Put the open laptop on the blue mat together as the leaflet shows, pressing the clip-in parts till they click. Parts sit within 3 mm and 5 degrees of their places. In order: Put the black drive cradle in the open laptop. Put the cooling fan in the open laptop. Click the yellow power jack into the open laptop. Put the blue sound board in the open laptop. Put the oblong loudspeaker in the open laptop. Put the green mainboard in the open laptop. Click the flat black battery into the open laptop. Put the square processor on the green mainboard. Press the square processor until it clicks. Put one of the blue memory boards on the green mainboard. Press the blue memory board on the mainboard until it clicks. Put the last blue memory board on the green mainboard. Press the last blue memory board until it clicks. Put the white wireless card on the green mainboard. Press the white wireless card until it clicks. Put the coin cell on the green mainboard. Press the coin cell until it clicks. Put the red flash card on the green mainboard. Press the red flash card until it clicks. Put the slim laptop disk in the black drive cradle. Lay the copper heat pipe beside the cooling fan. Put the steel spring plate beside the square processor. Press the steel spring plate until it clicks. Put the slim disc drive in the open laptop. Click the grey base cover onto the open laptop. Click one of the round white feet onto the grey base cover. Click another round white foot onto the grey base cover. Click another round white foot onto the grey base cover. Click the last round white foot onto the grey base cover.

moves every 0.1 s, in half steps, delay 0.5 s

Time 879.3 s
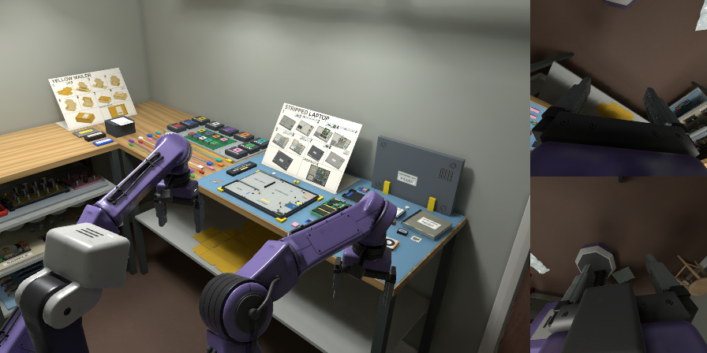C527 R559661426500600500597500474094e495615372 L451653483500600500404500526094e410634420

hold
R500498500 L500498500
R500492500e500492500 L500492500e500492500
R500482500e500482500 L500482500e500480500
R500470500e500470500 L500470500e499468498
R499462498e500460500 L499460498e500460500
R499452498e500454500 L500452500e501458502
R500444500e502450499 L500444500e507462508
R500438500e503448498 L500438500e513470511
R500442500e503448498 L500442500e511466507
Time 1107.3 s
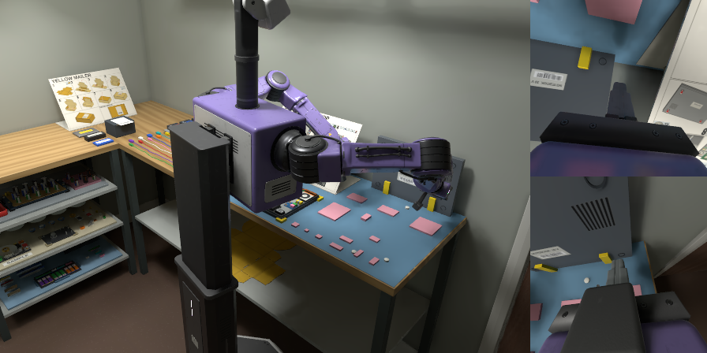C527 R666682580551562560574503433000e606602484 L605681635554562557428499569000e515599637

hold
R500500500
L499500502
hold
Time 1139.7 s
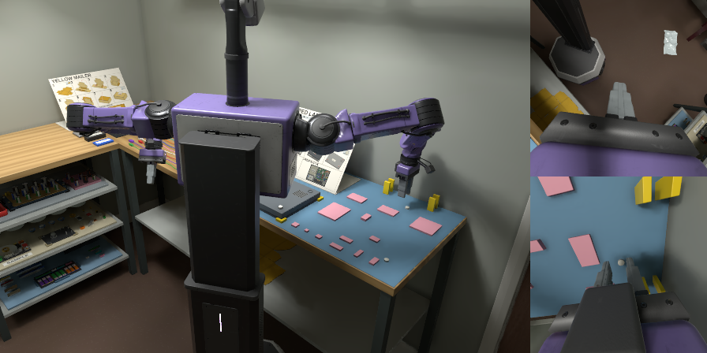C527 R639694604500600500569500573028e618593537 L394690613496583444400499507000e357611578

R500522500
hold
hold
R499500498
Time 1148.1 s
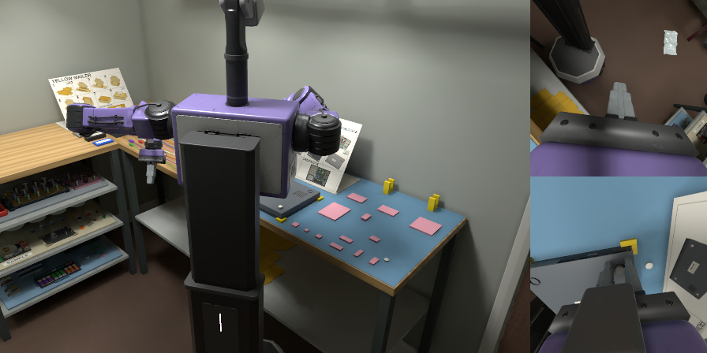C527 R499698666499600500569501572022e542604605 L394690613496583444400499507000e357611578

R500492500
hold
hold
R522496484500504500506
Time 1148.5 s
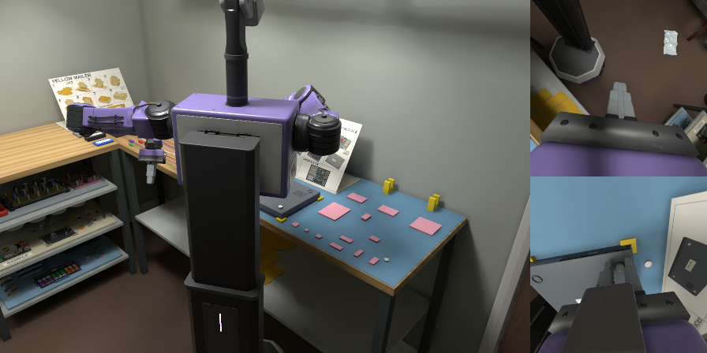C527 R499696666499600500569501573022e543604605 L394690613496583444400499507000e357611578

R547492466499508498500
R585490440499516498500
R610492421500524500500e598420478
R627496409500530500500e607418466
R630498405500534500500e600426458
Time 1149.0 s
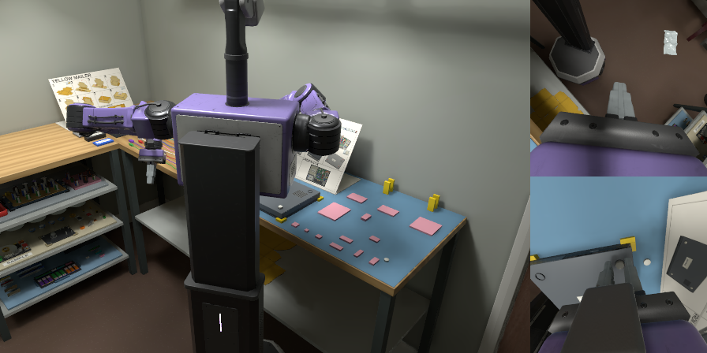C527 R499694666499600500569501572022e543602605 L394690613496583444400499507000e357611578

R629500403498536501500
R631500403498538501500
R631500403497542499500
R630500401497544499500e569448437
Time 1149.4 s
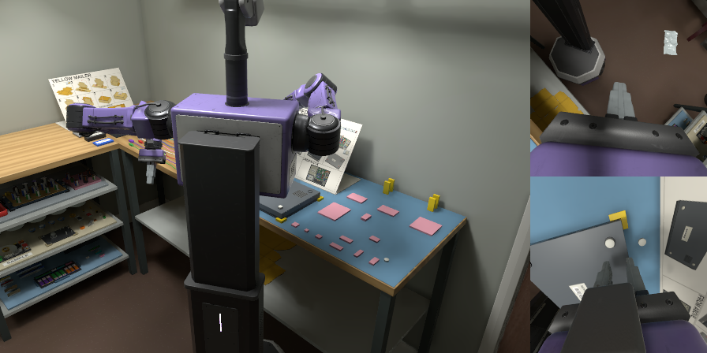C527 R511693658500600500575500566028e555591603 L394690613496582444400500507000e357611578

R627500398497546499500e564452435
R621500392499546498500e558456431
R614500385499546498500e546454431
R608500379499546498500
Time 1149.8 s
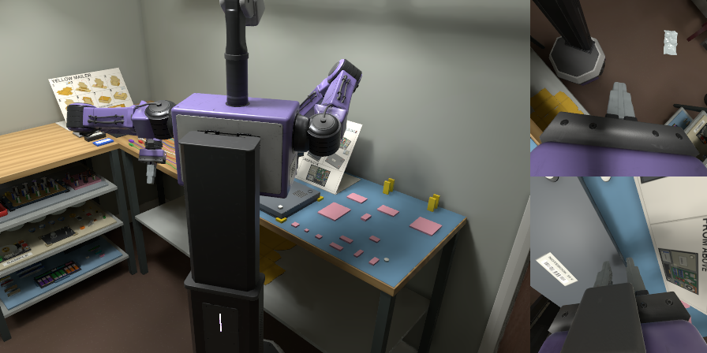C527 R537693639499600501589500546028e575575592 L394690613496582444400499507000e357611578

R602500375497548499500
R596500370497548499500
R591500366499548498500
R587500361499546498500e497464455
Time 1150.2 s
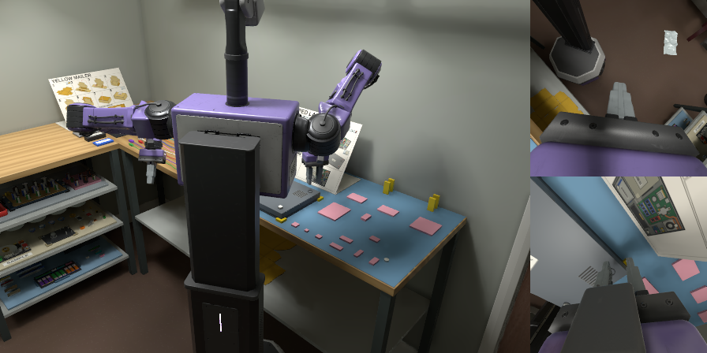C527 R560693620500600501598500520028e585567580 L394690613496582444400499506000e357611578

R579500358499546498500
R574500355497544499500
R568500351497544499500
R564500350499542498500e489502517
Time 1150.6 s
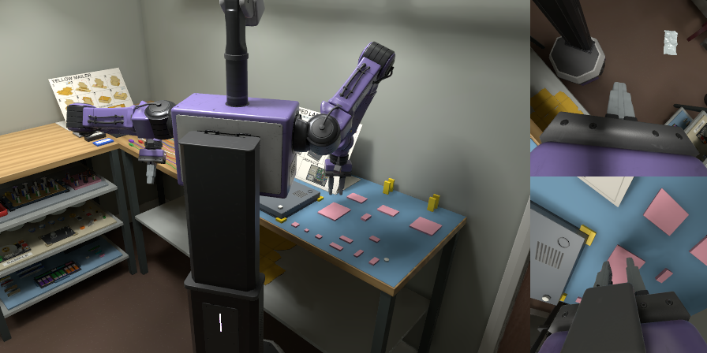C527 R575693601500600500600500495028e589561571 L394690613496583444400499506000e357611578

R561500347499540498500e508512510
R557498348499536498500e533518484
R550498349497534499500e552520460
R545498352497530499500e555522451
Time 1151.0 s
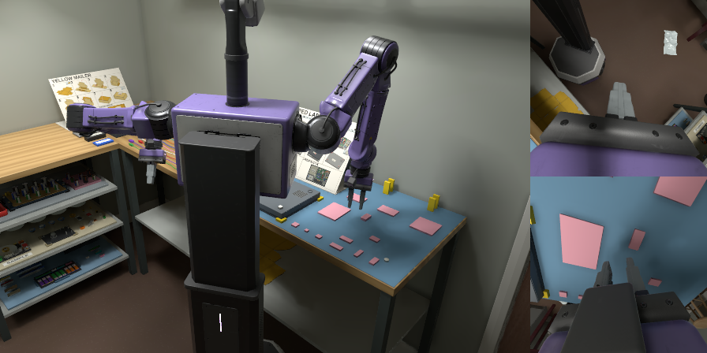C527 R591693573500600500593501464028e587555564 L394690613496583444400499506000e357611578

R537500377497522499500e544520457
R526500406497516499500e533518467
R515500446e517512483
hold
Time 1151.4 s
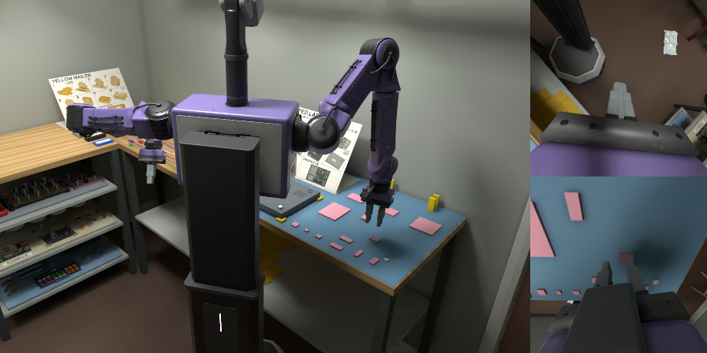C527 R599693550500600501583501445028e589556564 L394690613496582444400500506000e356611578

hold
hold
hold
R502500499
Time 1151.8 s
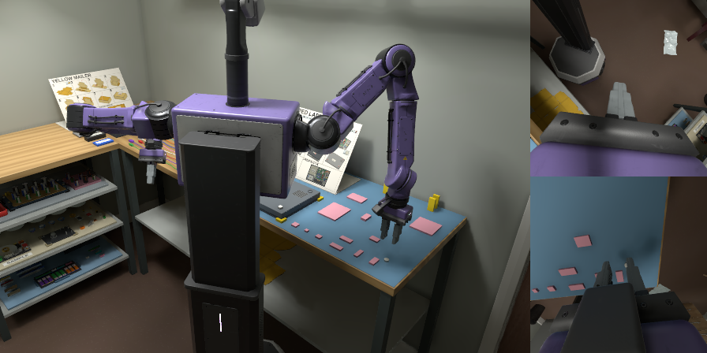C527 R606693526500600501573501432028e599560555 L394690613496583444400499507000e357611578

hold
hold
hold
R493516492
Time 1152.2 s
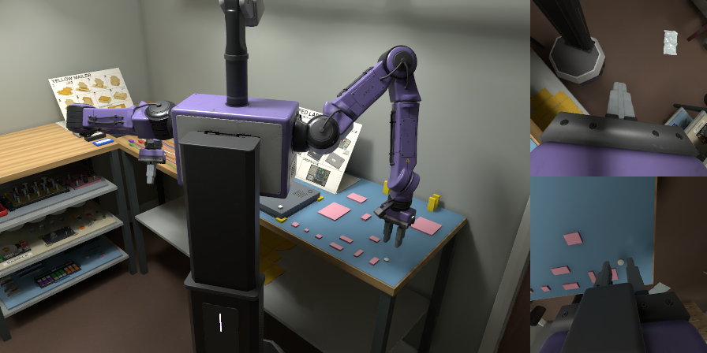C527 R607693524500600500573500431028e599561555 L394690613496583444400499507000e356611578

R486534486
R483554481
R488560483502502499500
R492554488
R497540497
R498522501
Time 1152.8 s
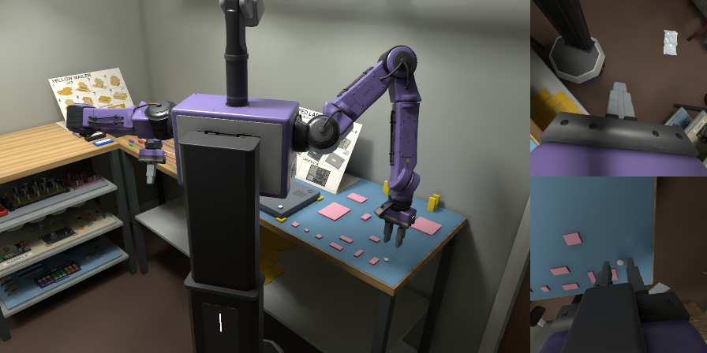C527 R606695523500600500573500431028e601563554 L394690613496583444400499507000e357611578

hold
R500502500
hold
hold
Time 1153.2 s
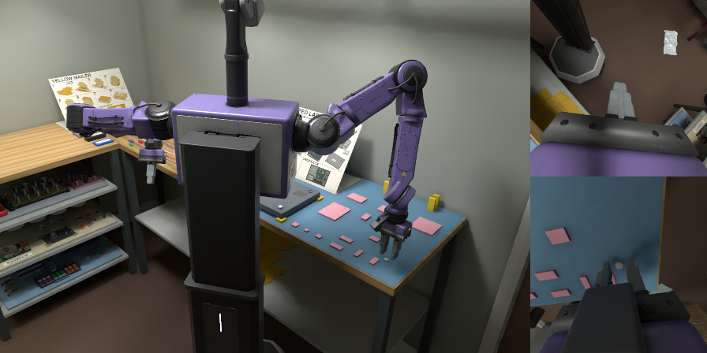C527 R604705521500600500572500431028e608573552 L394690613496583444400499506000e357611578

R500500500500500500479
hold
hold
hold
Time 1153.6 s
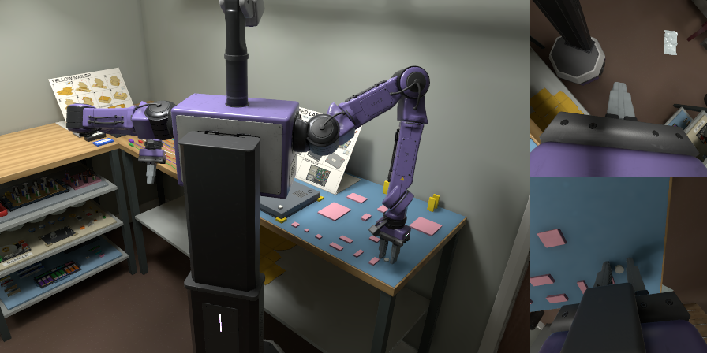C527 R604707521500600500572500431028e609574552 L394690613496583444400499507000e356611578

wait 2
Re502496493
Re502490482
Re503486467
R500492500
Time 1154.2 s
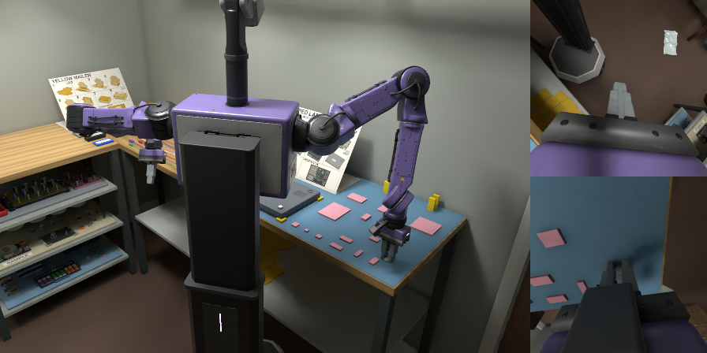C527 R604707521500600500572500431014e609574552 L394690613496583444400499507000e357611578

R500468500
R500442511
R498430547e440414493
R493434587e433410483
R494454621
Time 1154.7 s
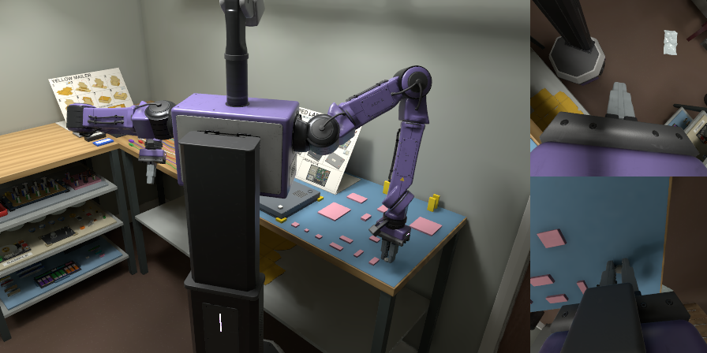C527 R604706521500600500572500431014e609572548 L394690613496583444400499507000e357611578

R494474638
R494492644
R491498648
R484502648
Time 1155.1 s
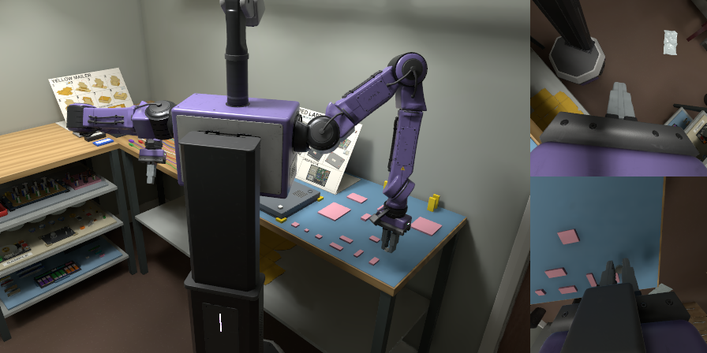C527 R604696528501600500572500431015e600559547 L394690613496583444400499507000e357611578

R476500648
R464500644e491514552
R449500639e485514558
R434502631
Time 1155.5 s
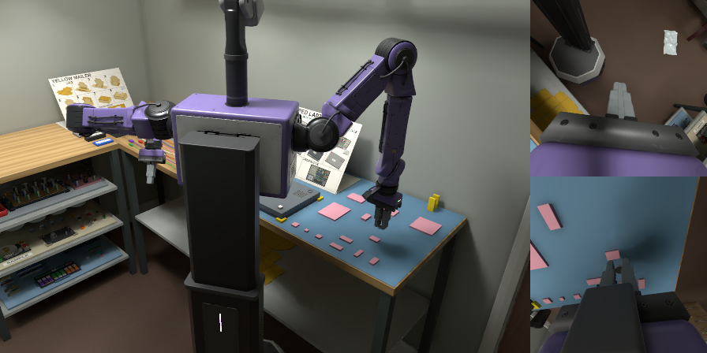C527 R603692549501600500572499431014e595554547 L394690613496583444400499507000e357611578

R421502624
R405502614
R392500604
R382502593
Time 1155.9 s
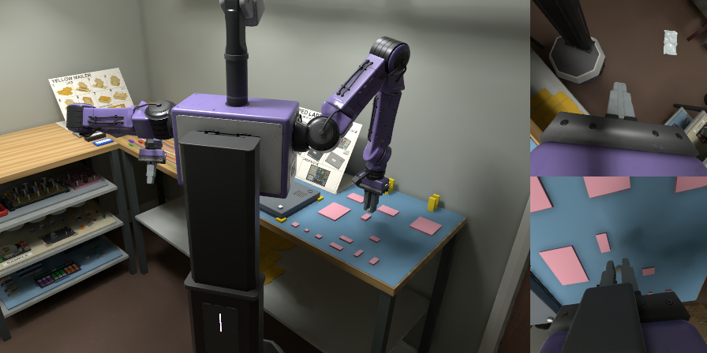C527 R598692575501600500572499431014e593555556 L394690613496583444400499507000e357611578

R379502585
R379508579e431520558
R388512573
R410518557
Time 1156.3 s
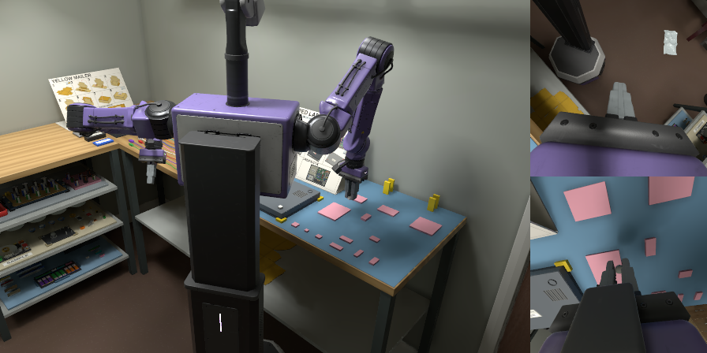C527 R581692599501600500572499431014e583557573 L394690613496583444400499507000e357611578

R438520541
R469516521501500502500
R488508508
hold
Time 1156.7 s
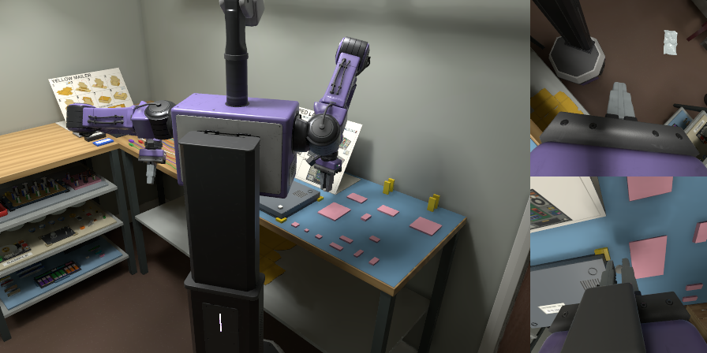C527 R563693612501600500572499431014e572559582 L394690613496583444400499507000e357611578

hold
hold
hold
hold
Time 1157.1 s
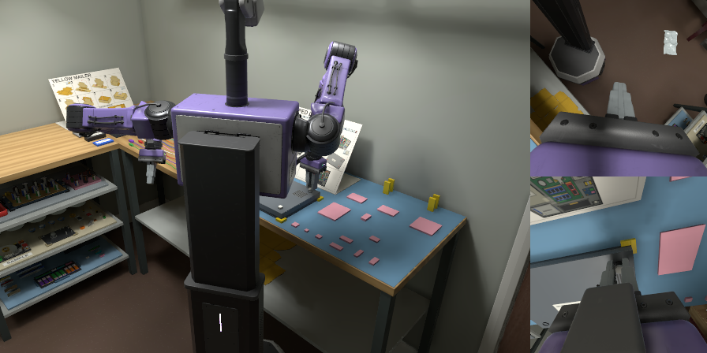C527 R552696619501600500572499431014e564563588 L394690613496583444400499507000e357611578

hold
R502504499
R502506499
R500510500500498500500
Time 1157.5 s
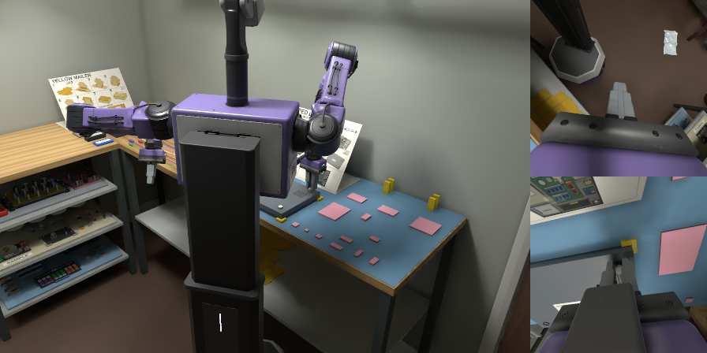C527 R552696619500600500572500431014e564563589 L394690613496583444400499507000e357611578

R501510502
R500510500
hold
R502504499
hold
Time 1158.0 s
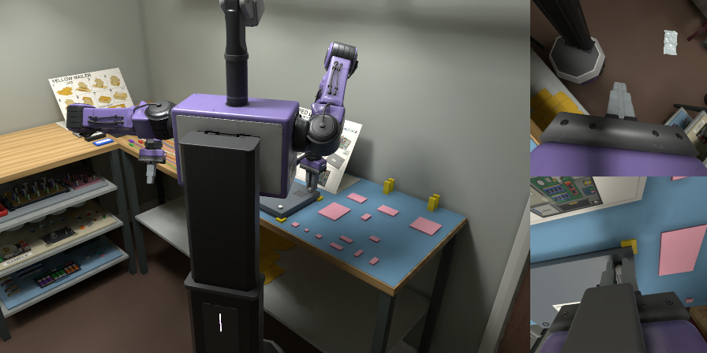C527 R552696619500600500572500431014e564564589 L394690613496583444400499507000e357611578

hold
R500508500
R500514500
R500520500
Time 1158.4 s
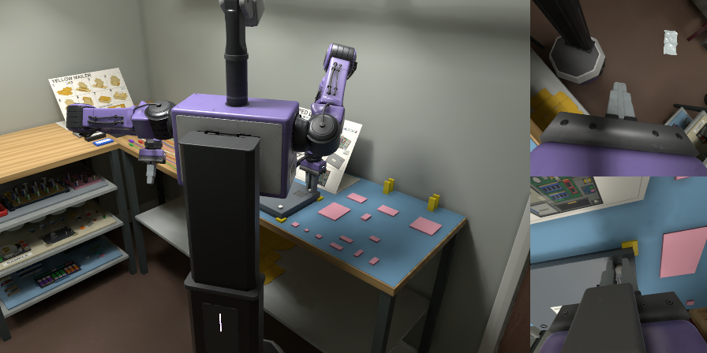C527 R552698619500600500573500431014e564565590 L394690613496583444400499507000e357611578

R500524500
R502528499
R502530499
hold
R502528499
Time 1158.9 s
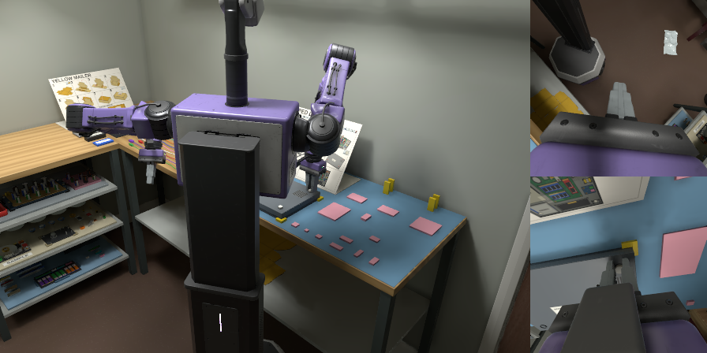C527 R552698619500600500573500431014e564565590 L394690613496583444400500507000e357611578

R502518499
R502506499
R502502499
R502500499
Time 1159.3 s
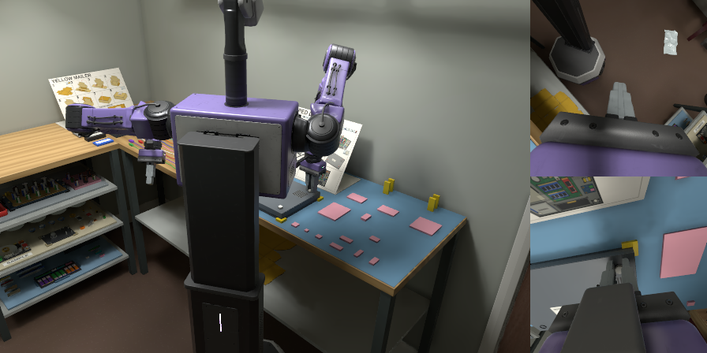C527 R552698619500600500573500431014e564566590 L394690613496583444400500507000e357611578

hold
hold
R503500501500500500510
R503500501500500500508
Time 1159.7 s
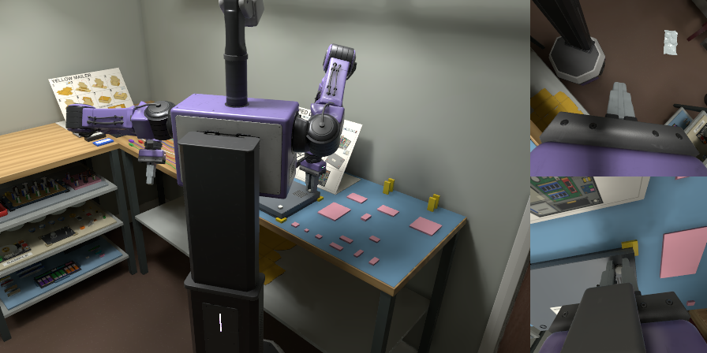C527 R552698619500600500573500431014e564565590 L394690613496583444400499507000e357612578

R500500500
hold
hold
hold
hold
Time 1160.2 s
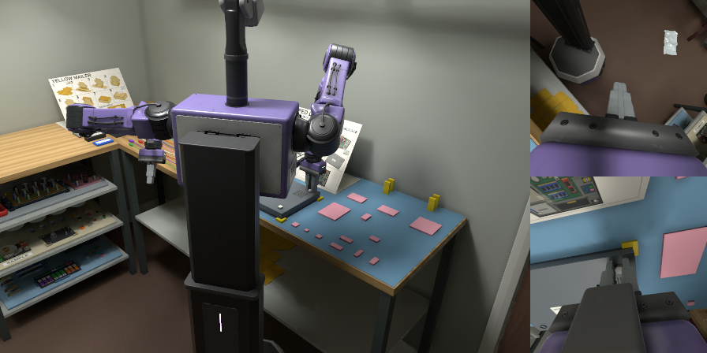C527 R552698619500600500573500431024e564565590 L394690613496583444400499506000e356611578

R500494500
R500488500
R500480500
R502480499
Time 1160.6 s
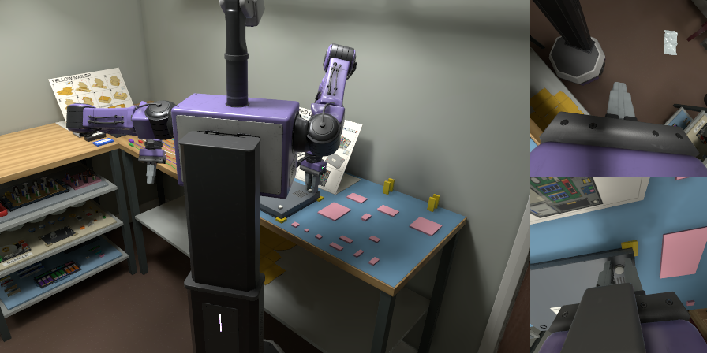C527 R552698619500600500573500431022e564565590 L394690613496583444400499507000e357611578

R502484499
hold
hold
hold
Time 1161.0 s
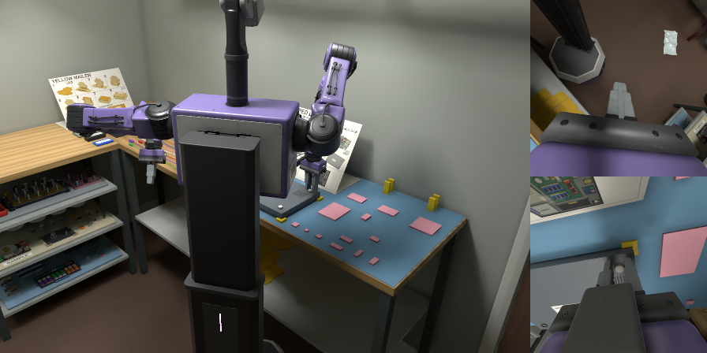C527 R552697619500600500573500431022e564565590 L394690613496583444400499507000e357611578

Re511504500
Re533510497
Re556518491
Re576528486
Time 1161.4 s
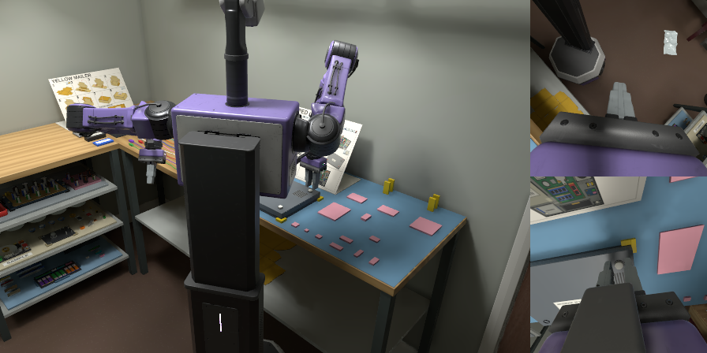C527 R552694619500600500573500431022e565562588 L394690613496583444400499507000e357611578

R500502500e589538481
Re598550476
Re600562471
Re599574467
Re595582462
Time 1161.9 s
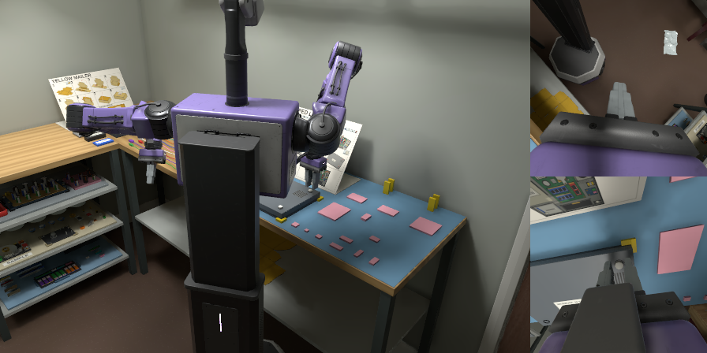C527 R552694619500600500573500431022e569564587 L394690613496583444400500507000e357611578

Re584592462
Re575596459
R500500500e565598456
Re551598459
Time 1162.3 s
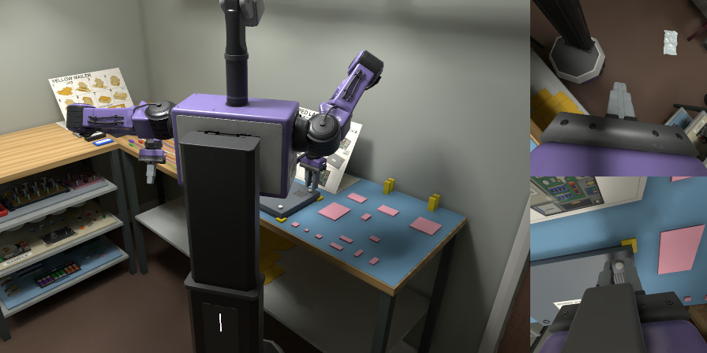C527 R552695619500600500573500431022e586572583 L394690613496583444400499506000e356611578

Re539598461
R502500499e529582467
Re515554476
hold
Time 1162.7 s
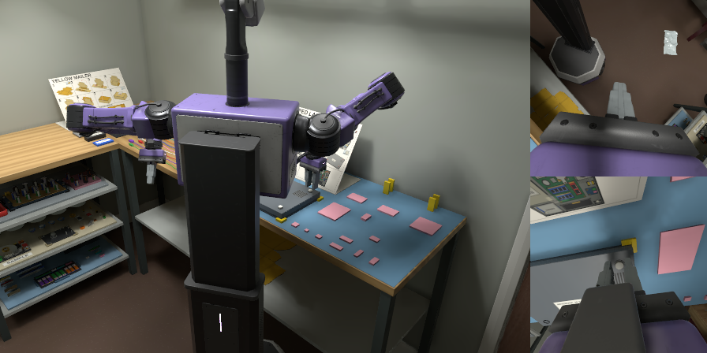C527 R552695619500600500573500431022e602587576 L394690613496583444400499506000e357611578

hold
hold
R498500505500500500505
R486496522
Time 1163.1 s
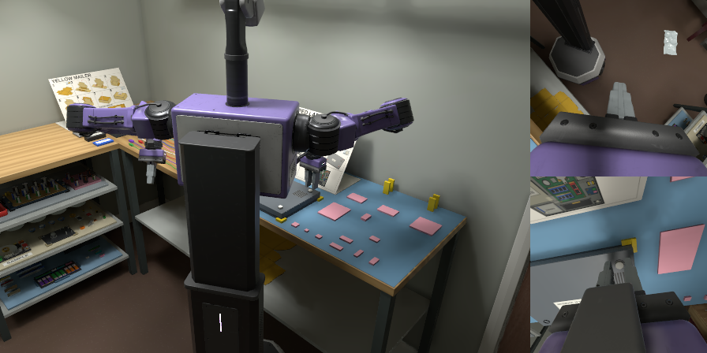C527 R552695619500600500573500431022e609604569 L394690613496583444400499506000e356611578

R472492548
R453490582
R439494609e429506589
R428498625e411518597
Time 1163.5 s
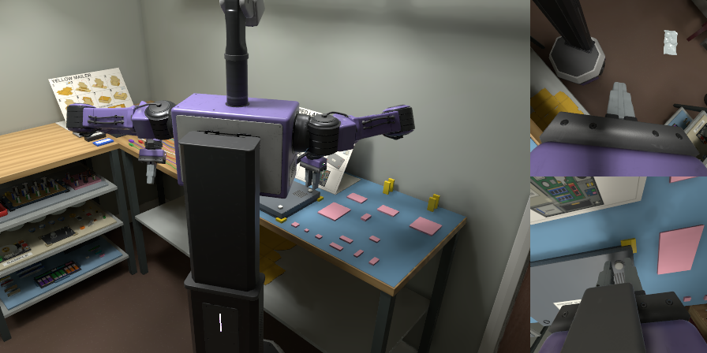C527 R552695619500600500573500431022e610607568 L394690613496583444400499507000e357611578

R425502630e401522592
R425502630e392524585
R425502630e382526575
R424500628e371530567
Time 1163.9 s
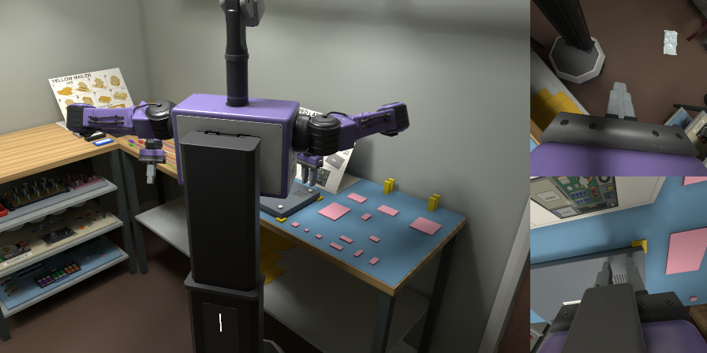C527 R547693628500600500573500431027e602606579 L394690613496583444400499507000e357611578

R427502623e359534556
R439502604e366532541
R456502579e387528523
R475500545503500501500
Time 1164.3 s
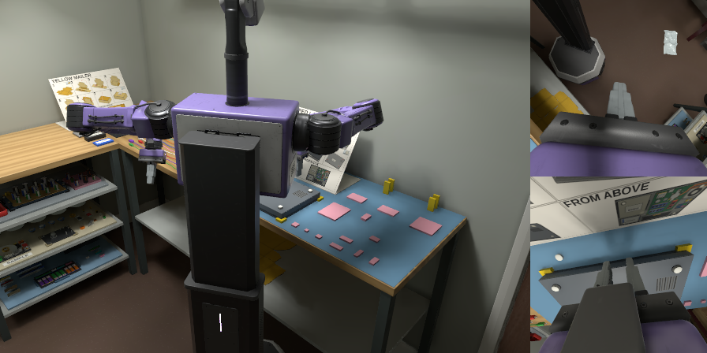C527 R534694652500600499573499431027e583611595 L394690613496583444400499507000e357611578

hold
hold
hold
hold
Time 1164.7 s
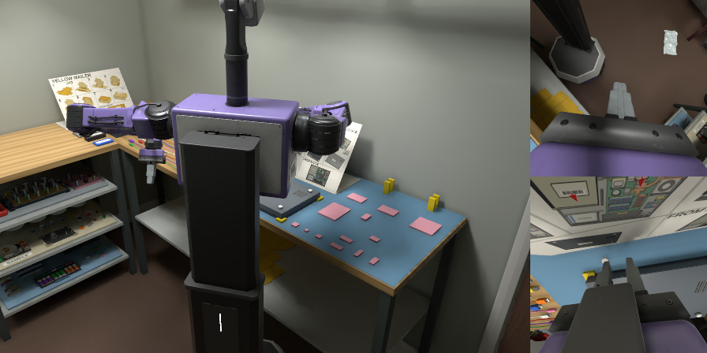C527 R522694670500600499573499431027e564615602 L394690613496583444400499507000e357611578

R501500502
hold
hold
hold
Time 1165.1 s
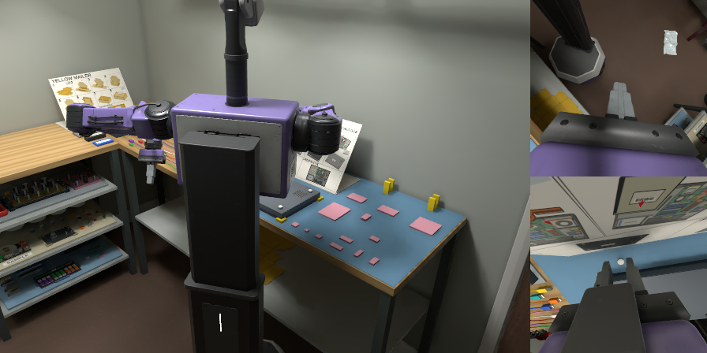C527 R519694676500600499573500431027e556617604 L394690613496583444400499507000e357611578

R495518491
R488534485
R485552482
R486556486
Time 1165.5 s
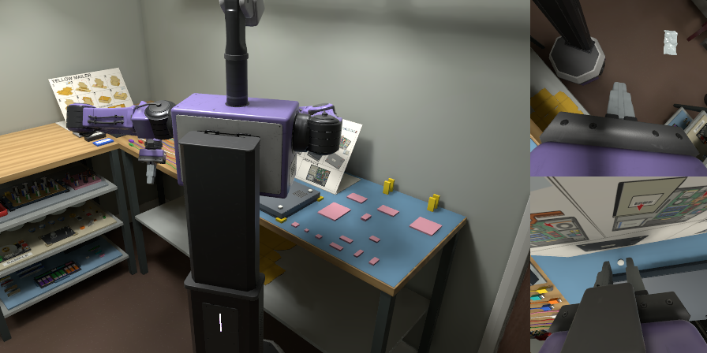C527 R519694676500600500573500431027e556617604 L394690613496583444400499507000e357611578

R492552490
R499540496
R499522498
hold
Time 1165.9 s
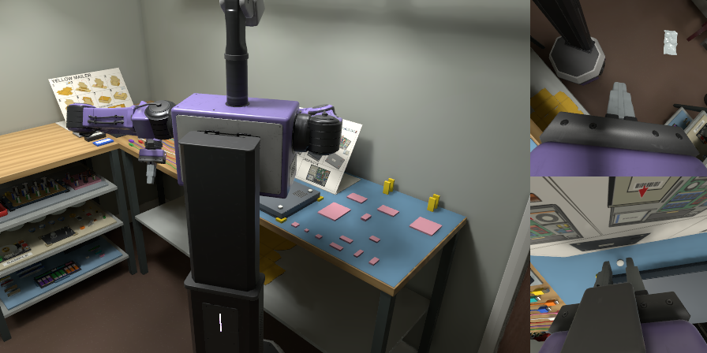C527 R518699674500600500573500431027e555619603 L394690613496583444400499507000e357611578

hold
hold
R500500500500502500480
hold
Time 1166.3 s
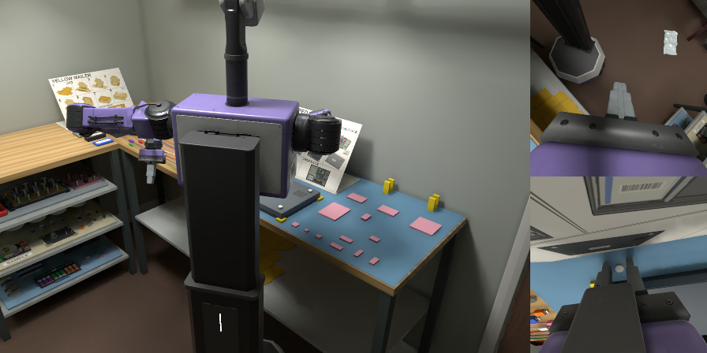C527 R517706673500600500573500431027e553622603 L394690613496583444400499507000e357611578

hold
hold
hold
hold
R500470500500498500500
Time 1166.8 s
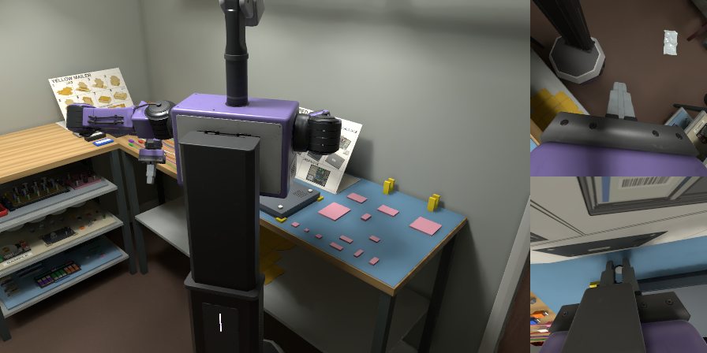C527 R517707673500600500572500431015e553623603 L394690613496583444400499507000e357611578

R494440494500496500500e529468505
R464422470500486500500e541454502
R430432440500474500500e531456504
R400454414499464498500e510466505
R385474403499458498500e491478505
R377492399498454501500e476490504
R377498399498454501500e463496504
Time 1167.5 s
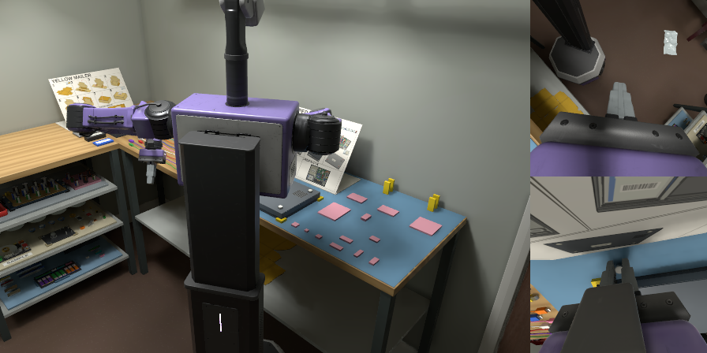C527 R516700673500600500573500432014e557618603 L394690613496583444400499507000e357611578

R380504400498458501500e449498505
R385508403498464501500e442506504
R406514421500474500500e448512502
R430520440e457516498
